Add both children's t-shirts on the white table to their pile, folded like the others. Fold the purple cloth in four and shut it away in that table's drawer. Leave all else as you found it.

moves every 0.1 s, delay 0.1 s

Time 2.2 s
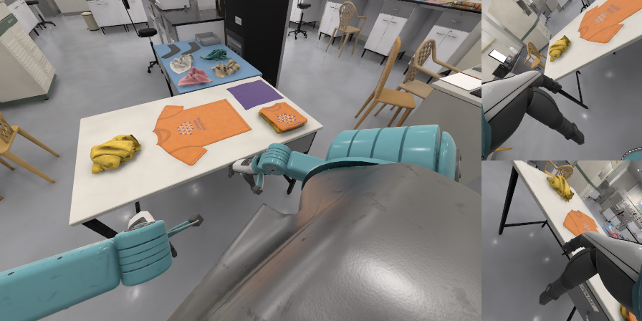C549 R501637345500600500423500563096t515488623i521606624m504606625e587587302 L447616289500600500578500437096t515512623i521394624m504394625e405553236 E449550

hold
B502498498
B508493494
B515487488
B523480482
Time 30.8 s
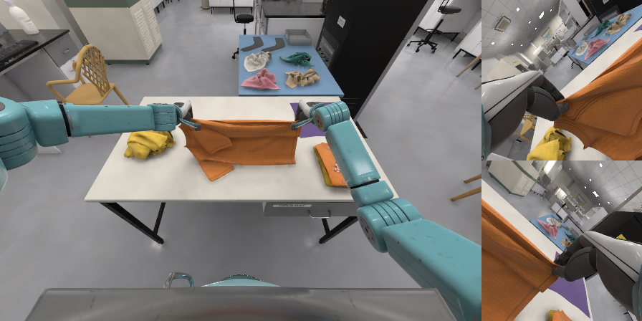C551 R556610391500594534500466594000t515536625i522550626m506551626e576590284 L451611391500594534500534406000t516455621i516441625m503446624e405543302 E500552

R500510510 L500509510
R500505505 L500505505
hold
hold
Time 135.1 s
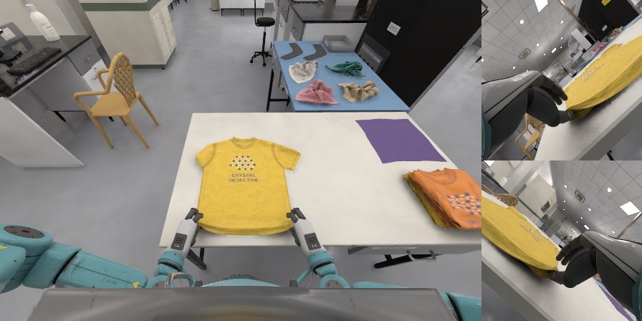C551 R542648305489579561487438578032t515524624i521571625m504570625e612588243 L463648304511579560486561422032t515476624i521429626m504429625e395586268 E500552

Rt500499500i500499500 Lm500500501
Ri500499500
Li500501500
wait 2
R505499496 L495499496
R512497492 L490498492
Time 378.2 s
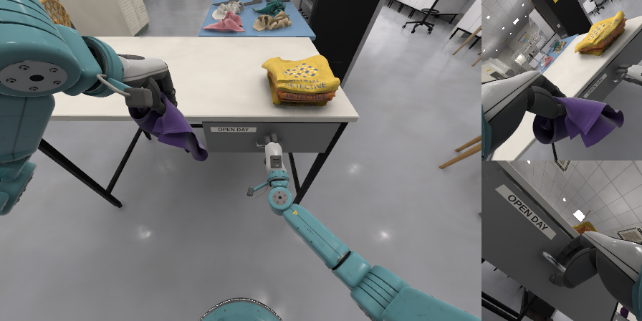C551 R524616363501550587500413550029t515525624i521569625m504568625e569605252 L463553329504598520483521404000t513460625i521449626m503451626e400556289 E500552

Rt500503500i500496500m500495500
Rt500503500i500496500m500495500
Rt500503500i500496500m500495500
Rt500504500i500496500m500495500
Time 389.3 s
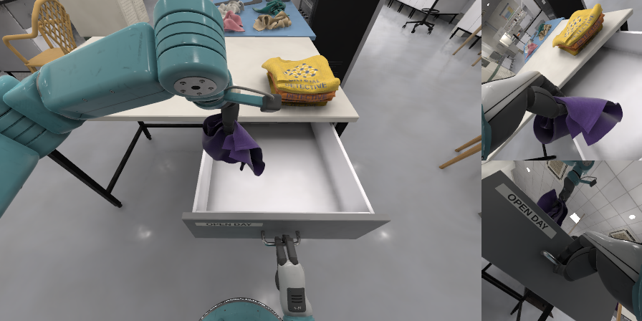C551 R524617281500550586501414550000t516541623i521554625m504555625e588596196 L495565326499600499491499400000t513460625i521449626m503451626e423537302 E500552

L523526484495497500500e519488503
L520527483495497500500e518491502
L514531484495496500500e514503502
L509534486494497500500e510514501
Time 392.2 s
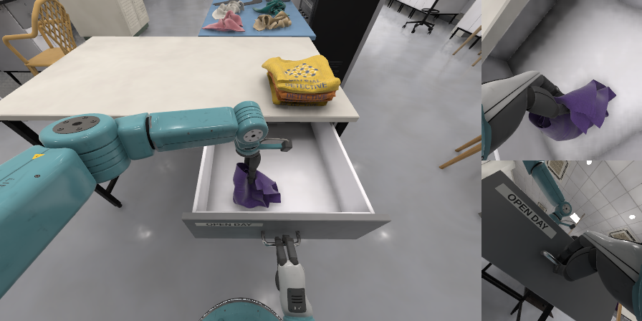C551 R524617280500550586501414550000t516541623i521554625m504555625e588596196 L507615327499588452499452412000t513459625i521449626m502450627e438551302 E500552

L500520520491500500500
L500516516493500500500
L500511511495500500500
L500505506
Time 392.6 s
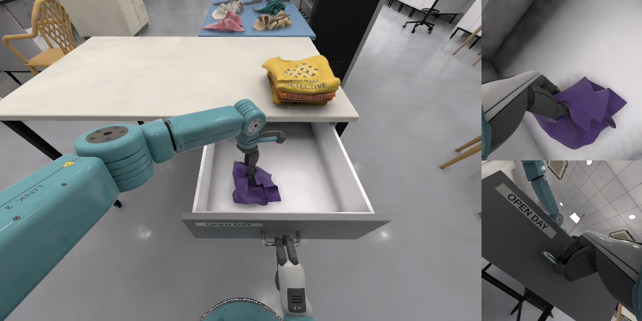C551 R524617280500550586501414550000t516541623i521554625m504555625e588596196 L508622334499581441499441419000t513459625i521449626m502450627e448555300 E500552

hold
hold
hold
hold
L500500501498499500500
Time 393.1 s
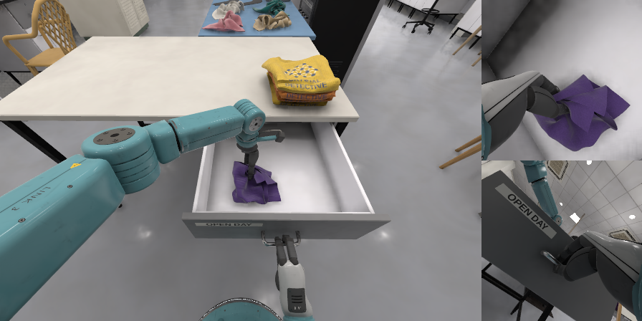C551 R524617280500550586501414550000t516541623i521554625m504555625e588596196 L508623335499580440499440420000t513459625i521449626m502450627e451556299 E500552

L500500502496498500500
L500500503494496500500
L499500504493495500500
L500500505493495500500
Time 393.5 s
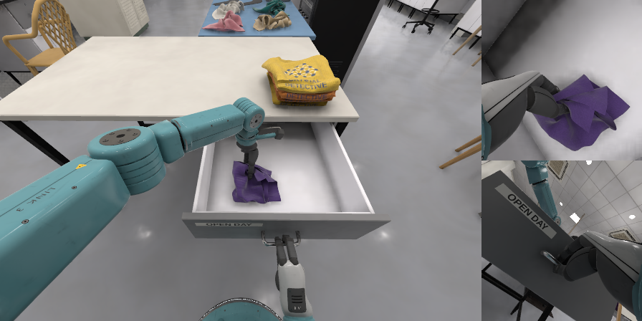C551 R524617280500550586501414550000t516541623i521554625m504555625e588596196 L508623336501577436502436423000t513459625i521449626m502450627e455555299 E500552

L500500504493496500500
L500500502494497500500
L499500500496498500500e535493487
hold
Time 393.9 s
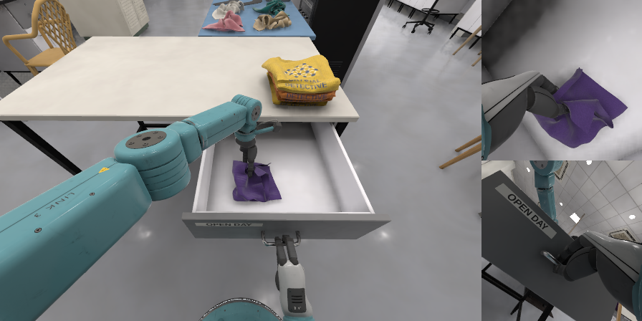C551 R524617280500550586501414550000t516541623i521554625m504555625e588596196 L508623338506570429506429430000t513459625i521448626m502450627e468554295 E500552

hold
L500499500
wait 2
Lt506465482i497523488m503514492
Lt504479490i498512494m502504495
Lt502503498i499493499m500487500
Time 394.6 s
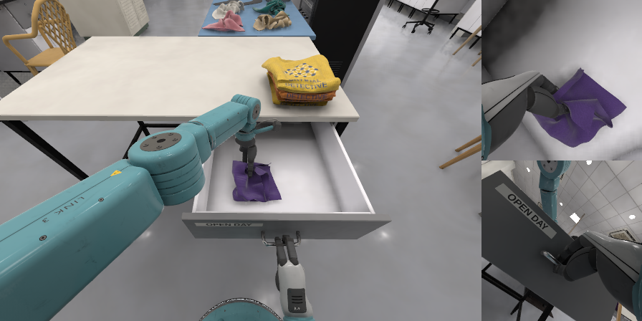C551 R524617280500550586501414550000t516541623i521554625m504555625e588596196 L507623337506569428507428431000t513459625i522448626m502450627e472552293 E500552

Lt502518500i500481500m501480499
Lt503522500i501479500m501481499
Lt501519501m501487499
Lt500508500i500494499
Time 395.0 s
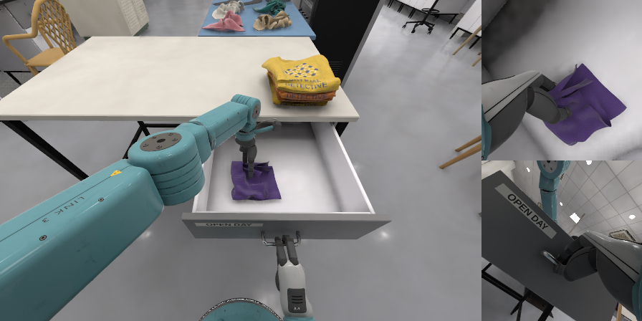C551 R524617280500550586501414550000t516541623i521554625m504555625e588596196 L507623337506569428507428431023t515471624i521433626m504433626e472552293 E500552

Lm500494501
Li500501500m500494501
Lt500499500m500493501
Lm501492501
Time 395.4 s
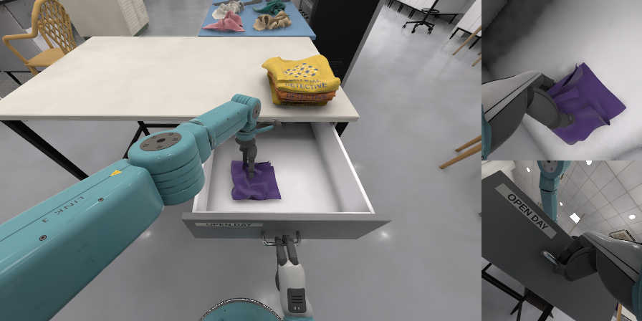C551 R524617280500550586501414550000t516541623i521554625m504555625e588596196 L507622338506569428507428431035t515480624i521427625m504431624e472552293 E500552

hold
Lm500492502
Lm500492502
Lm500491502
hold
L500501501501500500500m500491502
L501501503503500500500e481503507
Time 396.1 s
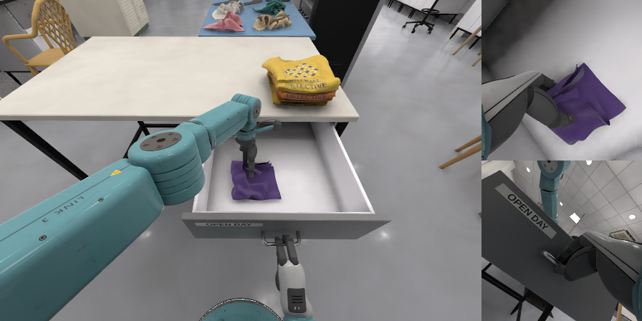C551 R524617280500550586501414550000t516541623i521554625m504555625e588596196 L507622338506569428507428431035t515479624i521428625m504429625e473552293 E500552

L501500504506501500500m500491502e465505513
L501500505510501500500e462504513
L502498507513501500500e469502510
L503497508513501500500e476501507
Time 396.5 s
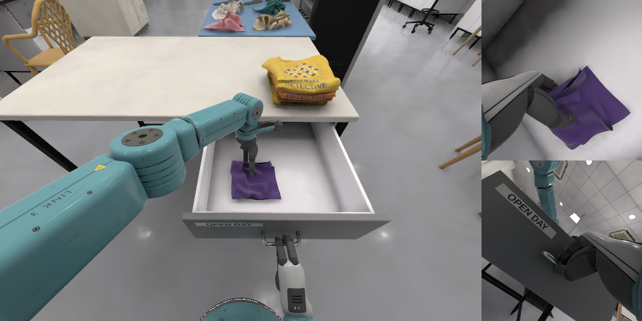C551 R524617280500550586501414550000t516541623i521554625m504555625e588596196 L508622340505576435506434425037t515479624i521428625m504425626e462554297 E500552

L503496508513502500500m500500499e481501505
L504494507514502500500m500505499
L504493506514502500500m500506499
L504492505514503500500m500505499
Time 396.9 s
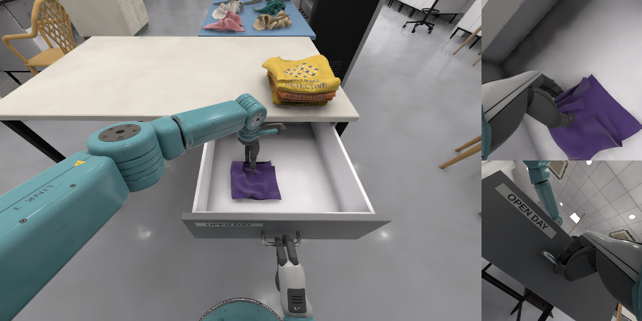C551 R524617280500550586501414550000t516541623i521554625m504555625e588596196 L509621344503587451505450413038t515479624i521428625m504422626e453553300 E500552

L503491505513503500500
L504490505513503500500
L503491504513502501500
L503492503510502501500
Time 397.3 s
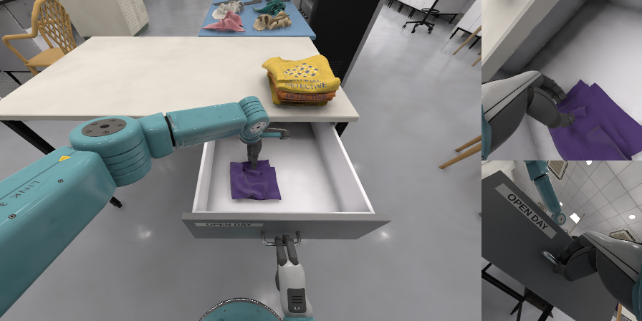C551 R524617280500550586501414550000t516541623i521554625m504555625e588596196 L511618347502595468501468405036t515479624i521428625m504427625e448552301 E500552

L501494502507501500500
L501496500
hold
hold
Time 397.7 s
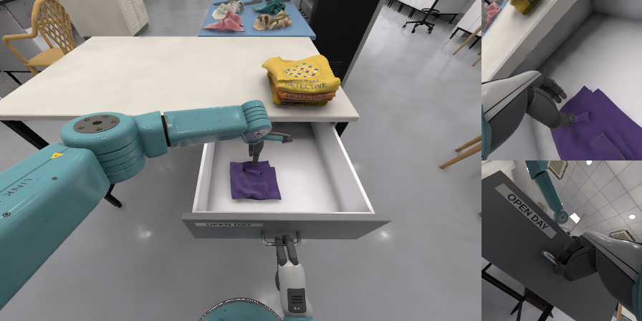C551 R524617280500550586501414550000t516541623i521554625m504555625e588596196 L511616349501598479500479402036t515479624i521428625m504427625e446551301 E500552

hold
L501500496502502500500
L502501491505504500500
L502503486507506500500
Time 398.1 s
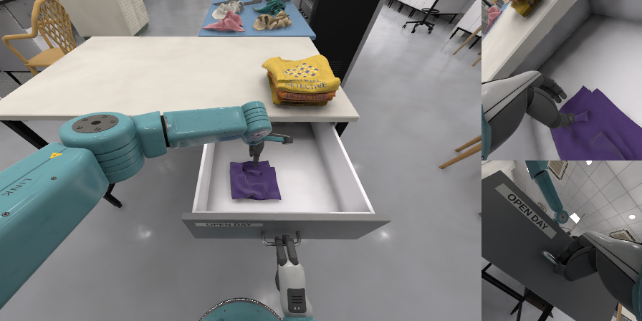C551 R524617280500550586501414550000t516541623i521554625m504555625e588596196 L512616348500598481498481402036t515479624i521428625m504427625e445551301 E500552

L503506484509507500500
L503508485509508500500
L502510488509507500500e492503499
L501514491507505500500
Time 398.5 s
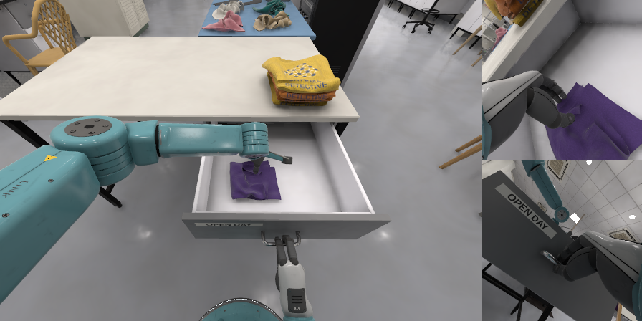C551 R524617280500550586501414550000t516541623i521554625m504555625e588596196 L513619342499600493488493401036t515479624i521428625m504427625e441552301 E500552

L500517494505503499500
L499516496
L500511498501501500500
L500506499
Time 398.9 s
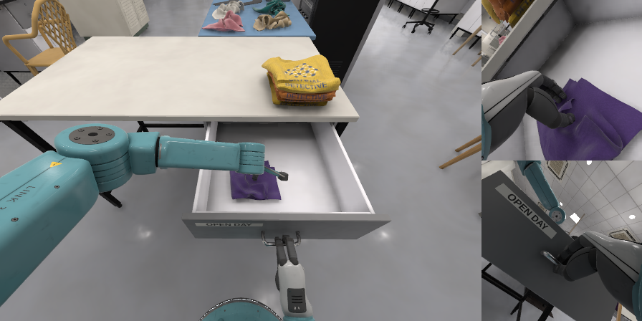C551 R524617280500550586501414550000t516541623i521554625m504555625e588596196 L512625340500600499484499401036t515479624i521428625m504427625e439556300 E500552

hold
L500500500
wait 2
L500499500t500496500i500505500m500505500
L501498501501499499500
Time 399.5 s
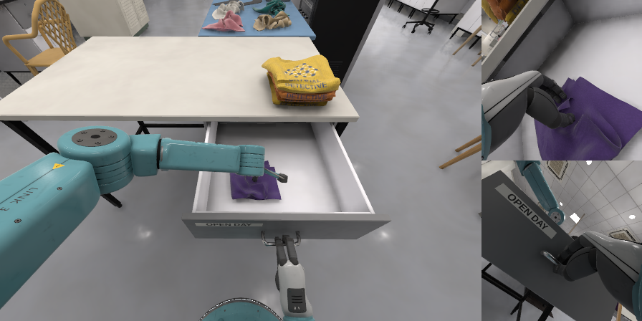C551 R524617280500550586501414550000t516541623i521554625m504555625e588596196 L513626340500600500483500401036t515479624i521428625m504427625e440557300 E500552

L501498503t500496500i500505500
L501499503t500496500i500505500m500505500
L501499502i500505500
L501499502t500496500i500505500m500505500
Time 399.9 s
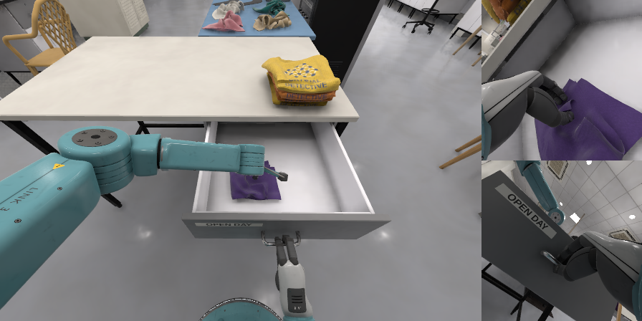C551 R524617280500550586501414550000t516541623i521554625m504555625e588596196 L513626342500600500484501401026t515474624i521434625m504433625e440557300 E500552

L500499502t500496500i500505500m500505500
L500500503t500496500i500505500m500505500
L501500503t499496500i500505500m500505500
Lt499496500i500505500m500505500
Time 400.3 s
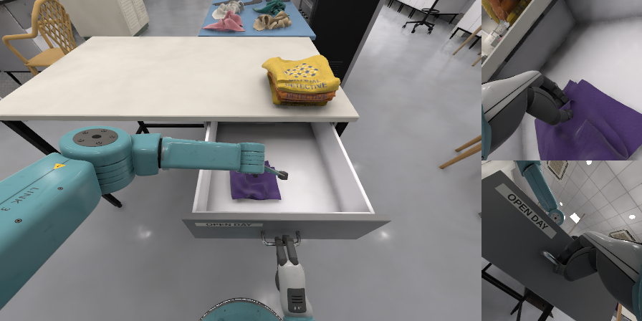C551 R524617280500550586501414550000t516541623i521554625m504555625e588596196 L513626343500600501484501401015t516470624i521440625m504439625e440557300 E500552

L501499500t500496500i500505500m500505500
L500499500t500496500i500506500m500505500
Lt500496500i500506500m500505500
Lt500496500i500506499m500505500
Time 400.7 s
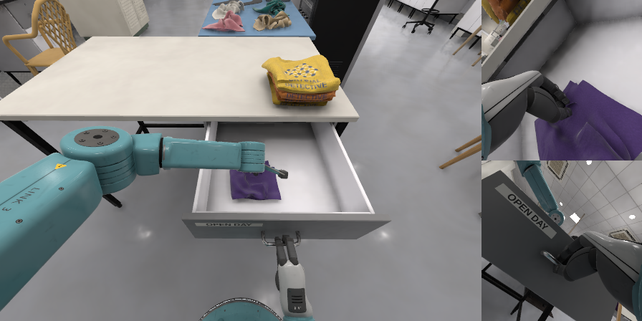C551 R524617280500550586501414550000t516541623i521554625m504555625e588596196 L513626343500600500484500401005t515465624i521446626m504445625e441557300 E500552

Lt500495500i500506498m500505500
Lt500495500m500505500
Lt500493500m500505500
Lt501490497i499505498m500504498
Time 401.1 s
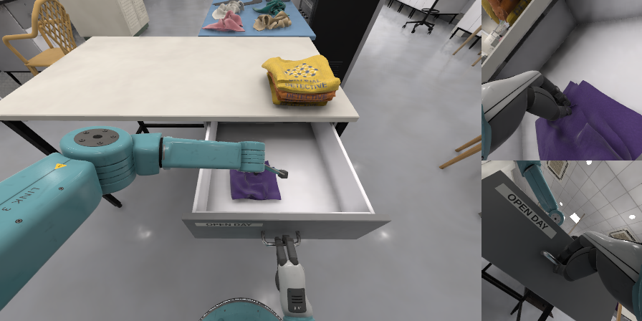C551 R524617280500550586501414550000t516541623i521554625m504555625e588596196 L513626343500600500484501401000t515464625i522450625m504449626e441557300 E500552

Lt503476491i498514494m500508495
Lt505466483i496522489m501512493
Lt505465481i495522488m501513492
Lt505474485i495516491m501509495
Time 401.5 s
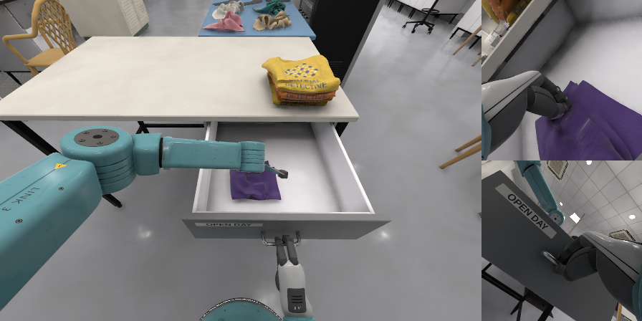C551 R524617280500550586501414550000t516541623i521554625m504555625e588596196 L513626343500600500484501401000t514452622i524456623m504455624e441557300 E500552

Li496518490m501509495
Lt505477487
hold
L501498500499500501500i496520489
L502497501498499501500
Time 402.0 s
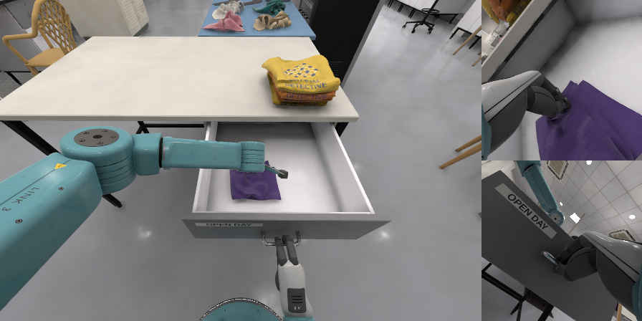C551 R524617280500550586501414550000t516541623i521554625m504555625e588596196 L513626343500600500484500401000t514448621i522454624m504455624e441556300 E500552

L504495503496498501500
L506494504495497501500
L507495505494496501500
L508498505494496501500
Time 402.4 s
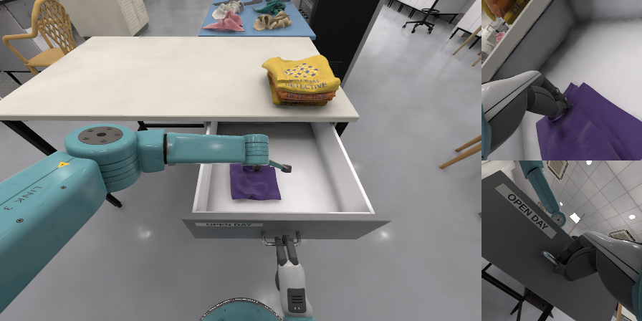C551 R524617280500550586501414550000t516541623i521554625m504555625e588596196 L515624344499600495487495401000t514448621i522455624m504455624e444555300 E500552

L508499506494496500500
L508500505494497500500
L507500504495498500500
L505501503497498500500e512505497
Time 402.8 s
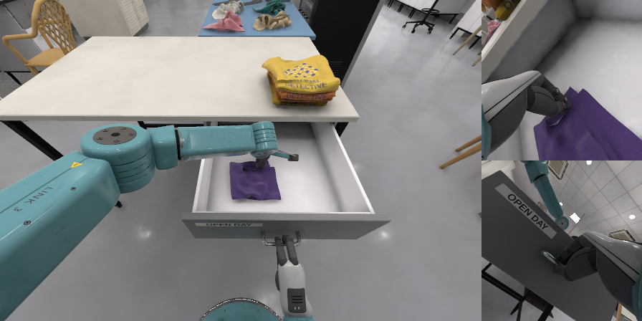C551 R524617280500550586501414550000t516541623i521554625m504555625e588596196 L518624347499599486492486401000t514448621i522455624m504455624e451555300 E500552

L503500502498499500500e507505497
Lt501510503i499495501m500494501
Li500495502
Lt500508502i500497501m499496501
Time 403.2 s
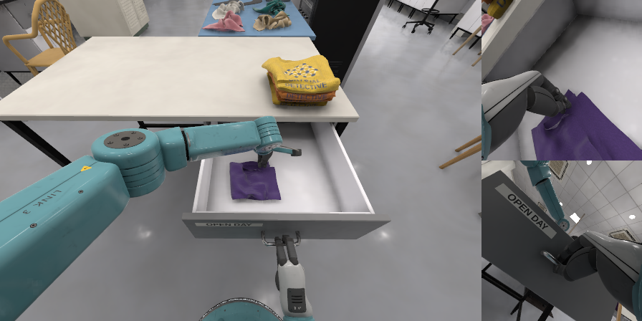C551 R524617280500550586501414550000t516541623i521554625m504555625e588596196 L519624348499598482494482402000t514449621i522454624m504455624e454557299 E500552

Lt501496497i500506498m499501500
Lt500500499i501503499m499499501
L498497499502500500500t499511501i501492502m498490502
L496494498503500500500t498526503i502479504m499477503
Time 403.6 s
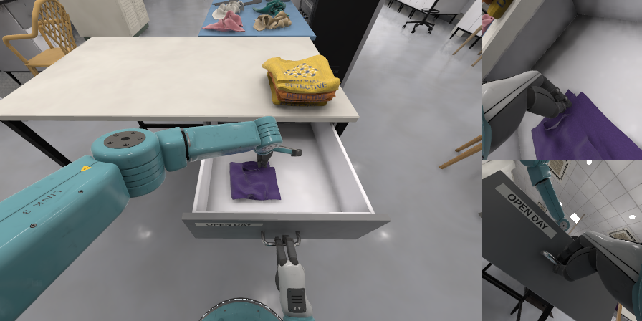C551 R524617280500550586501414550000t516541623i521554625m504555625e588596196 L519624347499598482494482402000t514449620i523454624m503454624e454557299 E500552

L495492497504500500500t498530502i502472503m499473503
L493492496505501500500t499529503i502475504e486503502
L491494495505501500500t500514500i500484500m501490500e483507500
L489497494505501500500t501506500i499491499e482507500
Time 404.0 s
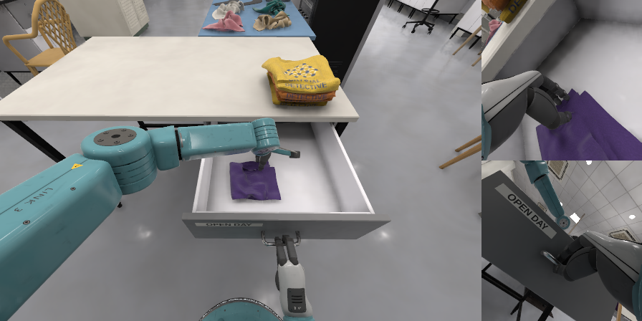C551 R524617280500550586501414550000t516541623i521554625m504555625e588596196 L517621347499599489493489401036t512479622i525428629m502427626e447557299 E500552

L489499493504502500500t502501501i498496499
L489499493504502500500i498501498m501500499
L490499493504501500500
L491501493504501500500
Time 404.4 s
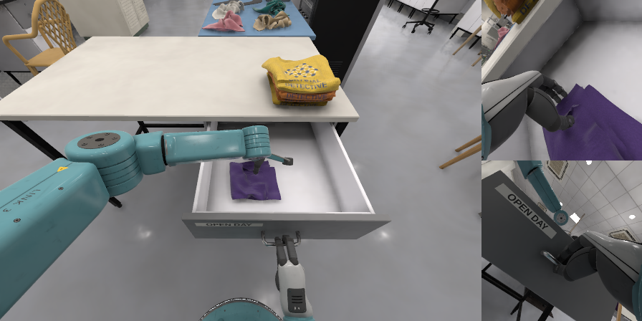C551 R524617280500550586501414550000t516541623i521554625m504555625e588596196 L512620344499600495491495401042t513482623i523424627m503425626e440559299 E500552

L493505494503501500500t501500501i499500499
L496508496502501500500i499500499
L498510498502501500500t501499501
Rt502529485 L499511499
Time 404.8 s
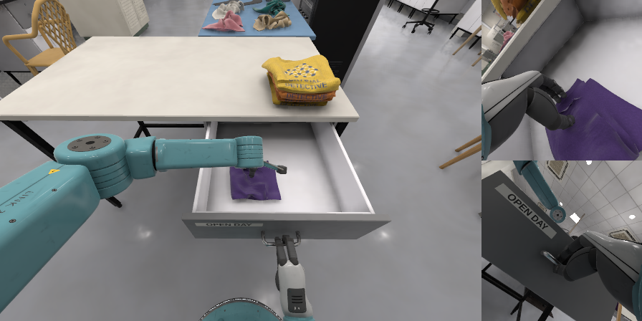C551 R524617280500550586501414550000t516541623i521554625m504555625e588596196 L509622343499600499489499401041t514482624i522425626m504426625e437560299 E500552

L500509500t501499500
L501506500
hold
L500500499
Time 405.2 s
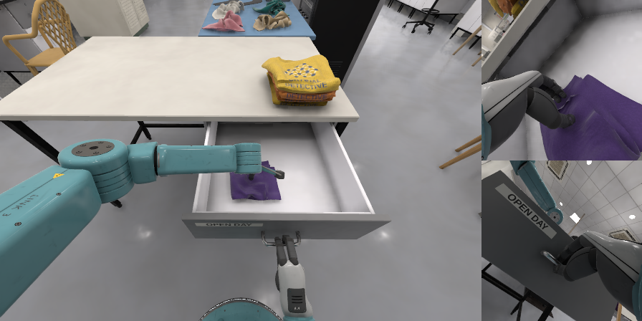C551 R524617280500550586501414550000t516541623i521554625m504555625e588596196 L509626343499600500489500401040t515480624i522425626m504426625e437562298 E500552

Li499500500
hold
Lt500499500i500502500m500502500
L500500499500500499500t500493500i500508500m500507500
Lt500489500i500512500m500512500
L500499498t500489500i500512500m500512500
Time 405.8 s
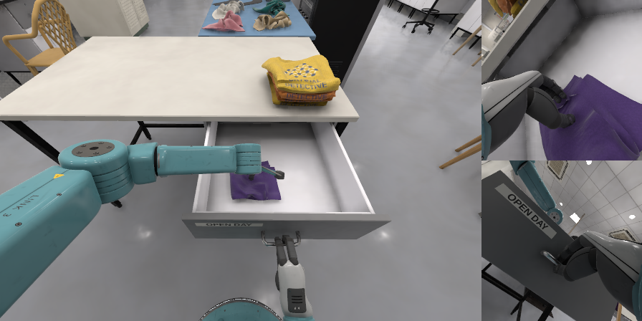C551 R524617280500550586501414550000t516541623i521554625m504555625e588596196 L509626342500600500489500401036t515479624i521428626m504428625e437562298 E500552

Lt500494500i500506500m500505500
L500500498t500497500i500504500m500504500
L500500498t500497500
L500500498t501492498i500508498m501504499
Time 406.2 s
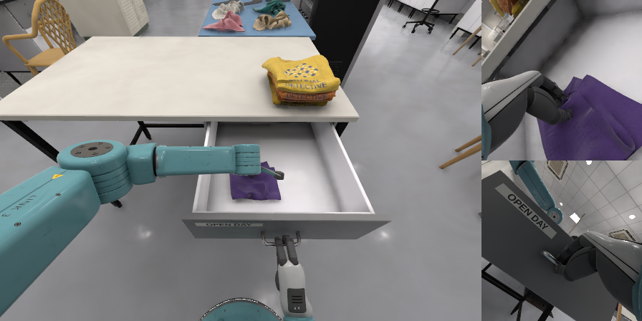C551 R524617280500550586501414550000t516541623i521554625m504555625e588596196 L509626342500600500489500401017t515470624i521438626m504438625e437562298 E500552

L500500498t502480493i499515495m501508497
Lt502479492i499516494m501509497
Lt501490496i500508497m500505498
Lt501495499i500504499m500502500
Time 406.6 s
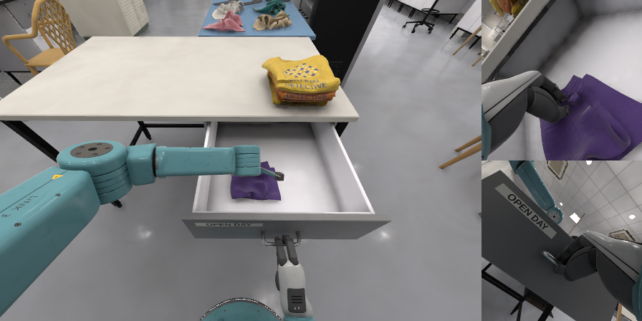C551 R524617280500550586501414550000t516541623i521554625m504555625e588596196 L509626341500600500489500401001t516461622i521446624m505444624e436563298 E500552

Lt500498500i500502500m500501500
Lt500499500
Lt500500501i500501500m500501500
Lt500501500
Lt500501500
Lt500501500
hold
Lt501490497i499507498m500503499
Lt502479492i499514494m500507497
Lt504470485i499520490m500510495
hold
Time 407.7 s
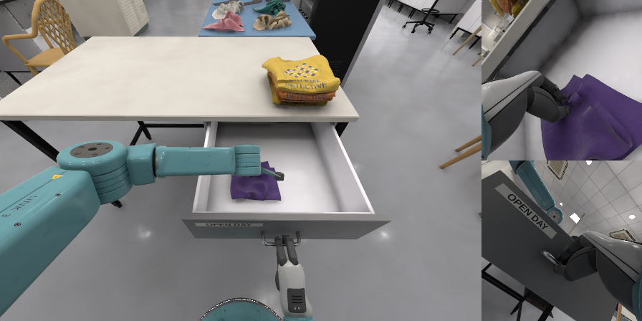C551 R524617280500550586501414550000t516541623i521554625m504555625e588596196 L509626341500600500489500401000t516462623i521447624m504446624e437563298 E500552

Lt504470485m501510495
Li500521490
hold
Lt504470485
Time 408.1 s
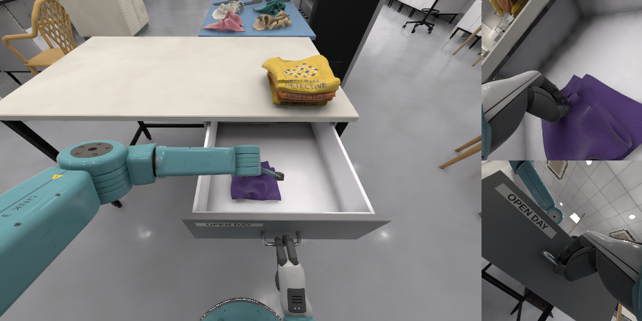C551 R524617280500550586501414550000t516541623i521554625m504555625e588596196 L509626341500600500489500401000t515461623i519447625m505447624e437563298 E500552

Li500522489
Lm499510495
hold
hold
L501498500499499500500i499522489
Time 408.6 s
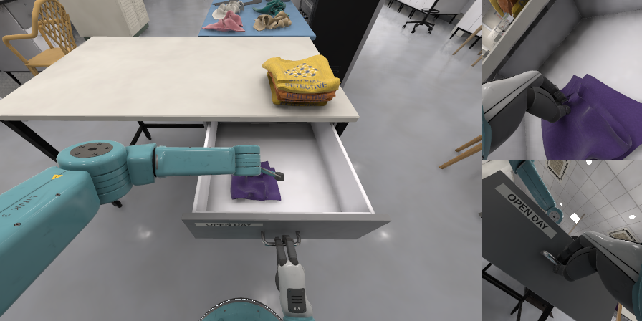C551 R524617280500550586501414550000t516541623i521554625m504555625e588596196 L509626341500600500489500401000t515462623i520447625m504448624e437563298 E500552

L502496501498499500500t504468484
L504494503497499500500
L505495505495498501500
L505496508494497501500
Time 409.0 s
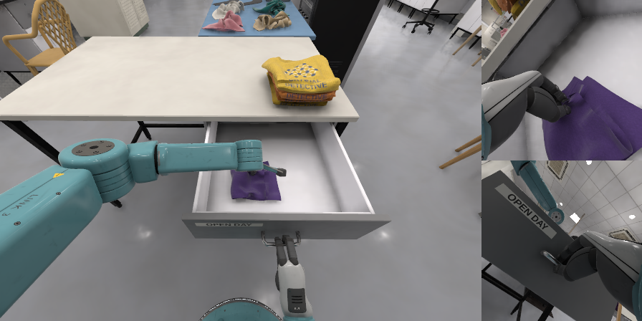C551 R524617280500550586501414550000t516541623i521554625m504555625e588596196 L510625342500600497490497401000t515462623i521448625m504448624e438562298 E500552

L506498508493497500500t504468484
L506499508494498500500
L507499507494498500500
L506499506495498501500
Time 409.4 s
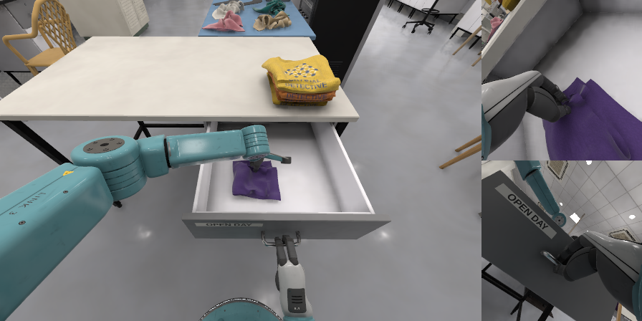C551 R524617280500550586501414550000t516541623i521554625m504555625e588596196 L513624345500599487494487401000t515462623i521448625m504448624e443560299 E500552

L504499504497498500500
L502499502499499500500
hold
hold
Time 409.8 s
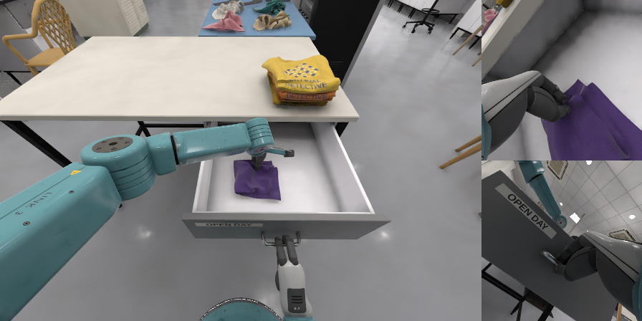C551 R524617280500550586501414550000t516541623i521554625m504555625e588596196 L514624347500598482496482402000t515462623i521448625m504448624e448560298 E500552

hold
L501501499
L502502499499499500500
L503502499498498500500
L503502498498498500500
L503502498
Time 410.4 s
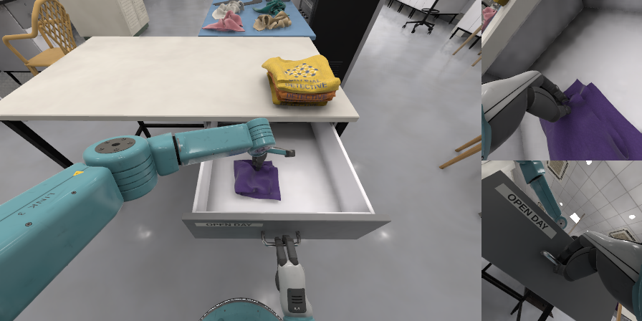C551 R524617280500550586501414550000t516541623i521554625m504555625e588596196 L515625346500598481498481402000t515462623i521448625m504448624e449560298 E500552

L502502499499499501500
hold
Rt504529485
hold
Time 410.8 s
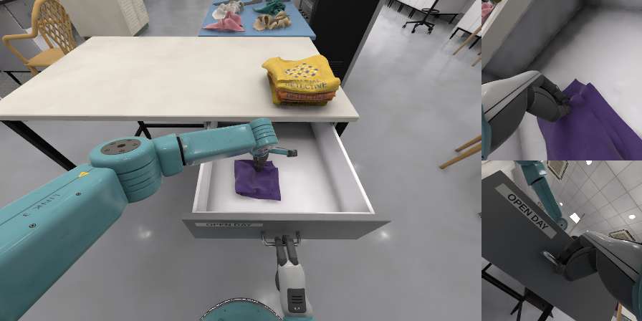C551 R524617280500550586501414550000t516541623i521554625m504555625e588596196 L516626346500598479499479402000t515462623i521448625m504448624e451560298 E500552

hold
L500499500t503472487i498518491m501507497
L500499501500500499500t501488495i499504497m501497500
L500498503t500508500i500488500m500486501
L500499503t500515501i500482501m500486501
L501499503t500518502i500481501m500485501
